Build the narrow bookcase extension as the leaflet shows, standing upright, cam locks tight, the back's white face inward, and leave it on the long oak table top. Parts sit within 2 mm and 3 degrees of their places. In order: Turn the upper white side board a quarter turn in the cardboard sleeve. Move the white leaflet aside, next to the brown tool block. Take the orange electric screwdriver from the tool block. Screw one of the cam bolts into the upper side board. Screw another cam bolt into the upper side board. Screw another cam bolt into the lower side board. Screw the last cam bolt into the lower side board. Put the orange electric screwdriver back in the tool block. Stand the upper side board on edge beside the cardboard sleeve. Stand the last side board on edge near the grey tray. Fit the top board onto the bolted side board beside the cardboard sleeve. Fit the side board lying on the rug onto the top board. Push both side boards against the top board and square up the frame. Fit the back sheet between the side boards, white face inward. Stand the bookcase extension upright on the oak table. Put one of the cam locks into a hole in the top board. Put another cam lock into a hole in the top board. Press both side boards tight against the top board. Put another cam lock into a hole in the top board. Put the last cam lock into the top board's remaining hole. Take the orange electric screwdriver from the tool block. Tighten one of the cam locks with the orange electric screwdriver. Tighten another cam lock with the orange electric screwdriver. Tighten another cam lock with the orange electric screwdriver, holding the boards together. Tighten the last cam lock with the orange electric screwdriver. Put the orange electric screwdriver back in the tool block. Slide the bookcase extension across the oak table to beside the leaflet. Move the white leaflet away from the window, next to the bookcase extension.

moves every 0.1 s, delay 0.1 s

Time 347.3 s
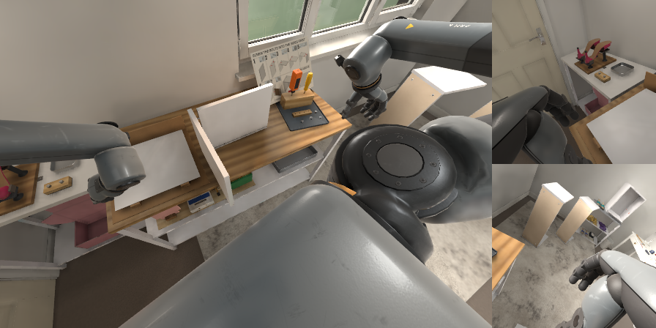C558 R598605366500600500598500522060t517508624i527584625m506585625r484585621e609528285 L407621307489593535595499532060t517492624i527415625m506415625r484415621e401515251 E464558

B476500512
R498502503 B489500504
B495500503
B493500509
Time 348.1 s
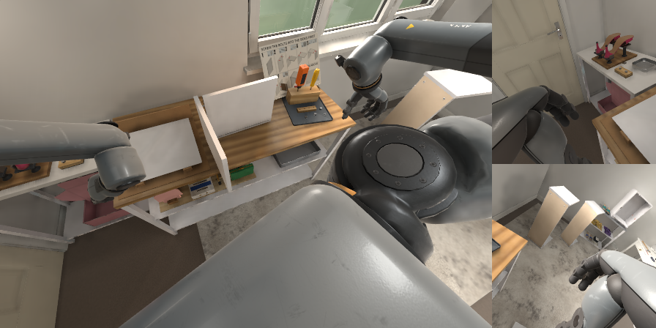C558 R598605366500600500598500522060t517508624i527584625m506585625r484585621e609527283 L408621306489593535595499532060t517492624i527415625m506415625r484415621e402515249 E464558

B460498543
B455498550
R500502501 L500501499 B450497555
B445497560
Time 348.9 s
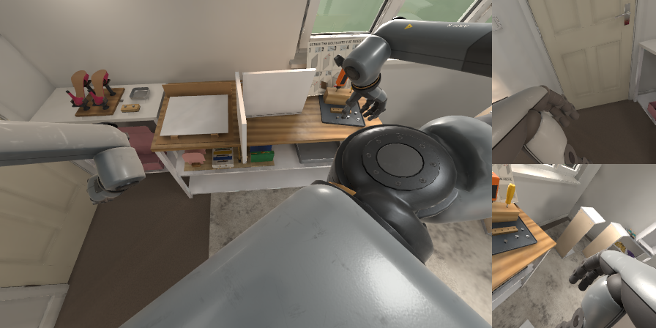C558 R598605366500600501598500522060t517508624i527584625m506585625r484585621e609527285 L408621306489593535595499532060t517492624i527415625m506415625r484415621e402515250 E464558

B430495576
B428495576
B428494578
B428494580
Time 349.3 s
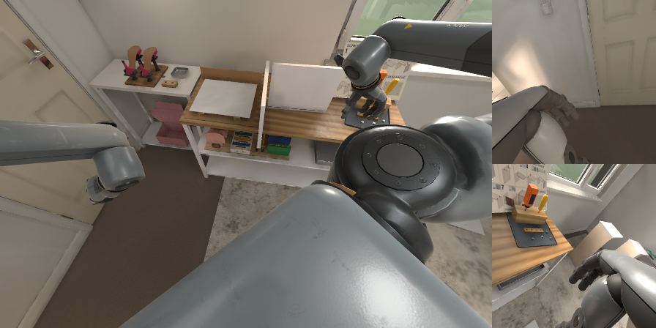C558 R598605366500600500598500522060t517508624i527584625m506585625r484585621e609527285 L407621306489593535594499533060t517492624i527415625m506415625r484415621e402515250 E464558

B429494578
B429494575
R501502501 B431495573
B434495571
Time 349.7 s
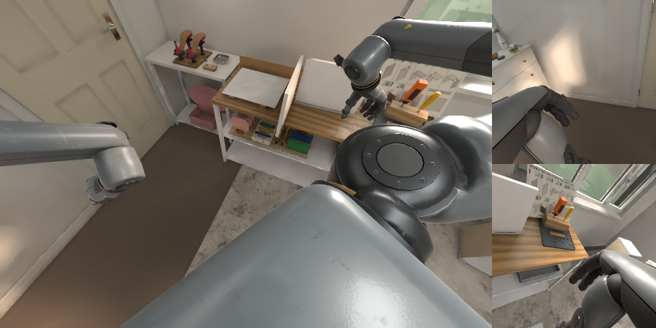C558 R598605366500600501598500522060t517508624i527584625m506585625r484585621e609527285 L407621306489593535594499533060t517492624i527415625m506415625r484415621e402515250 E464558

B437495568
B440495565
L500502502 B444496559
R501502501 B449496554
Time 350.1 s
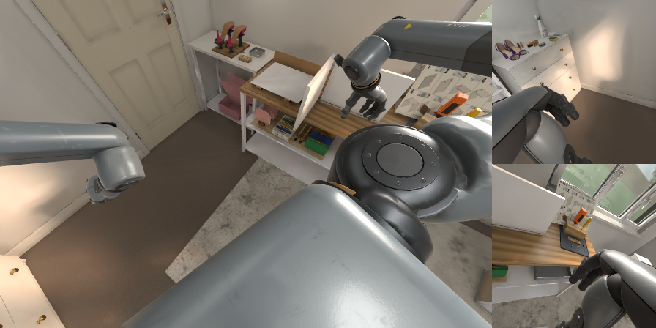C558 R598605366500600501598500522060t517508624i527584625m506585625r484585621e609527285 L407621306489593535594499533060t517492624i527415625m506415625r484415621e401515250 E464558

B454497548
B459497542
L500502502 B465498534
R500502501 L500502502 B470498528
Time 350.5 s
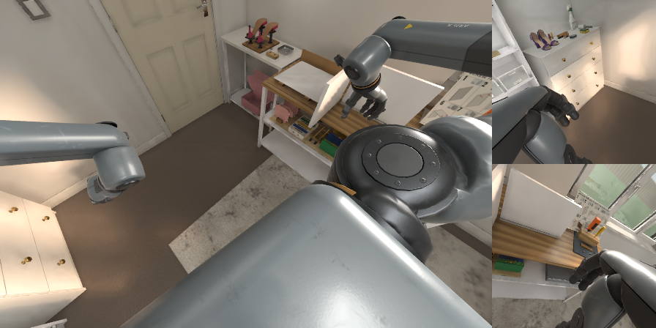C558 R598605366500600501598500522060t517508624i527584625m506585625r484585621e608527285 L407621306489593535594499533060t517492624i527415625m506415625r484415621e401515251 E464558

B477499520
L500502502500501500500 B483499512
R501502501 B490499506
L500502502
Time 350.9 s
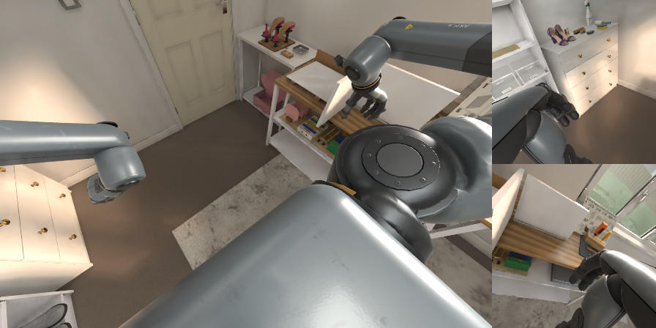C558 R598605366500600501598500522060t517508624i527584625m506585625r484585621e609527285 L407621307489593536595499532060t517492624i527415625m506415625r484415621e401515251 E464558

B500499497
B500499491
R499501501 B500499483
L501500499 B500499474
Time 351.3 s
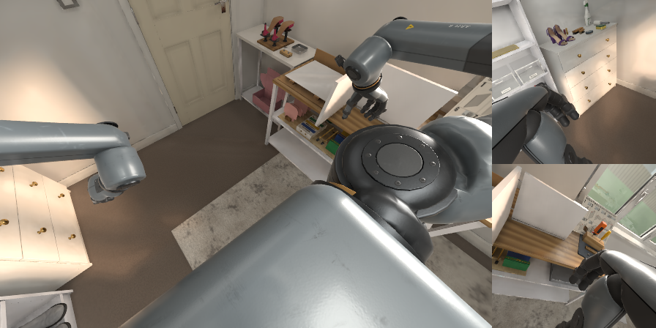C558 R598605366500600500598500522060t517508624i527584625m506585625r484585621e609527284 L408621306489593535595499532060t517492624i527415625m506415625r484415621e402515250 E464558

R503501499 B500499465
B500499458
L501501501 B500499451
R500501500 B500499446
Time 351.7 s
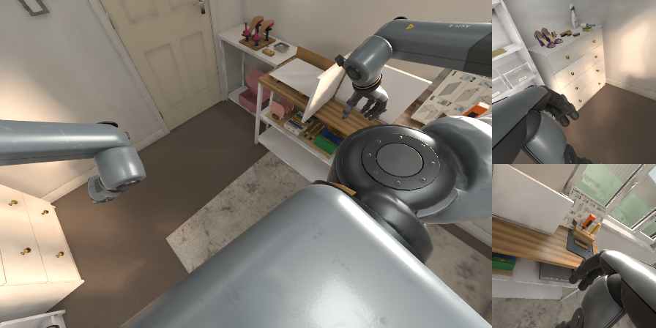C558 R598605366500600501598500522060t517508624i527584625m506585625r484585621e609527284 L408621307489593536595499532060t517492624i527415625m506415625r484415621e401515250 E464558

R500501499 B499499440
L501501500 B499499435
B499499430
R501501499 B500499425
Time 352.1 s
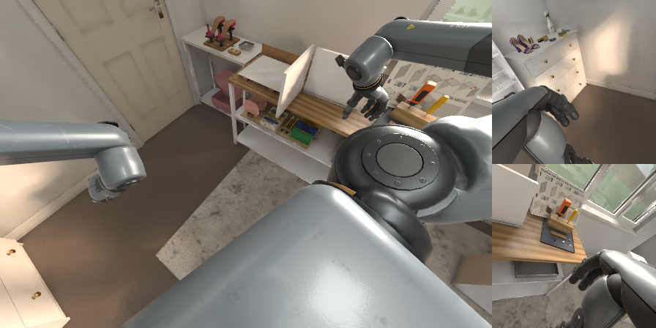C558 R599605366500600500598500522060t517508624i527584625m506585625r484585621e609527284 L408621307489593535595499532060t517492624i527415625m506415625r484415621e402515250 E464558

R501501500500501500500 B500499422
B499499419
B499499418
B499499416
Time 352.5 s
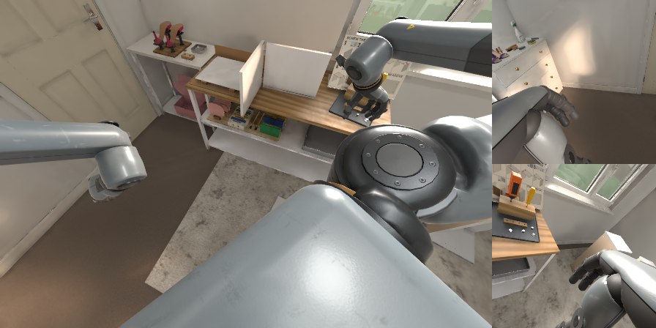C558 R599605366500600500598500521060t517508624i527584625m506585625r484585621e609527284 L408621307489593535595499532060t517492624i527415625m506415625r484415621e402515250 E464558

B499499416
B499499417
R500501499 B499499418
B499499420
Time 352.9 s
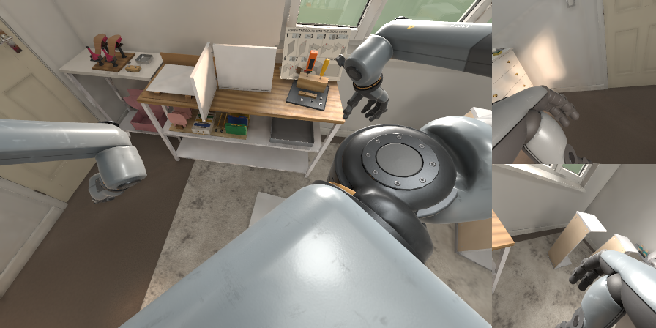C558 R599605366500600500598500521060t517508624i527584625m506585625r484585621e609527284 L408621307489593535595499532060t517492624i527415625m506415625r484415621e401515250 E464558

B498499423
B498498426
B499498430
R499501500 B499498434
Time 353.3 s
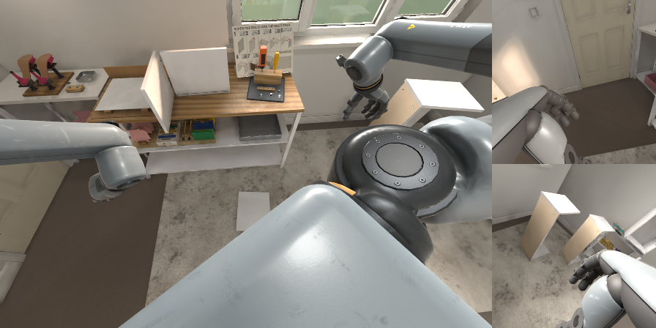C558 R599605366500600500598500521060t517508624i527584625m506585625r484585621e609527284 L408621307489593535595499532060t517492624i527415625m506415625r484415621e401515250 E464558

Re502505498 B499498442
B498498448
L499501499 B498498454
B498498460
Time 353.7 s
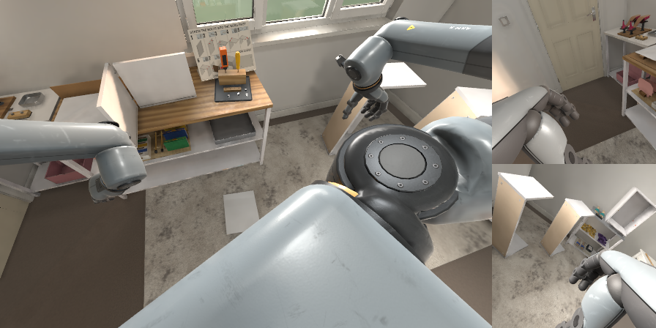C558 R599605366500600501598500521060t517508624i527584625m506585625r484585621e609529283 L408621307489593535595499532060t517492624i527415625m506415625r484415621e401515250 E464558

B499498466
R499501501 B499498475
R498501501500499500500 L499502500 B498498483
R497501501 L498502499 B498498492
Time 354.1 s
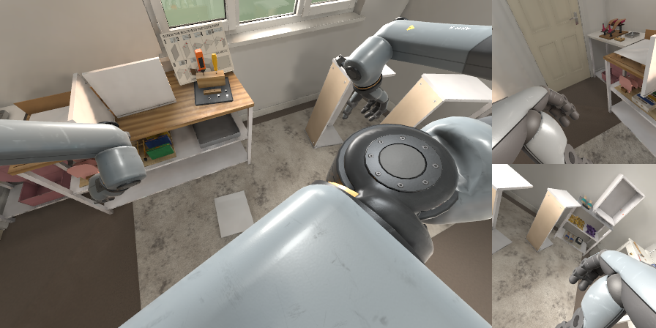C558 R598605366500600501598500521060t517508624i527584625m506585625r484585621e609529284 L408621307489593536595499532060t517492624i527415625m506415625r484415621e401515250 E464558

hold
hold
hold
hold
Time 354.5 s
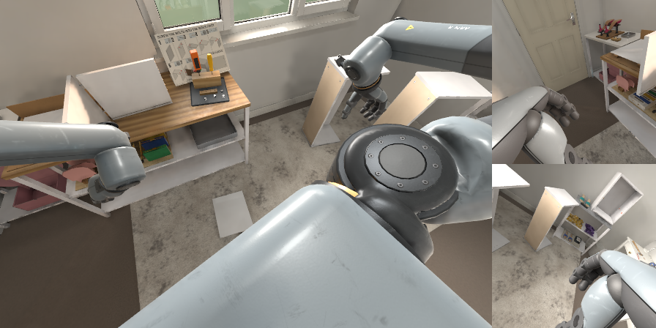C558 R598605366500600501598500522060t517508624i527584625m506585625r484585621e609529284 L408621307489593536595499532060t517492624i527415625m506415625r484415621e401515250 E464558

B500500500
E516500
E543499
E570498
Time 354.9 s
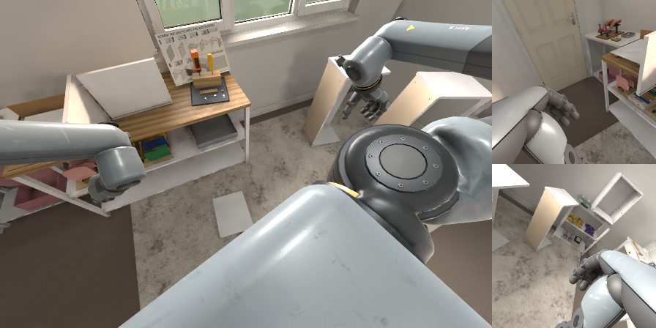C558 R600605365500600501598500520060t517508624i527584625m506585625r484585621e610529283 L409621308490593536595499531060t517492624i527415625m506415625r484415621e401515251 E465558

E581497
E568498
hold
hold
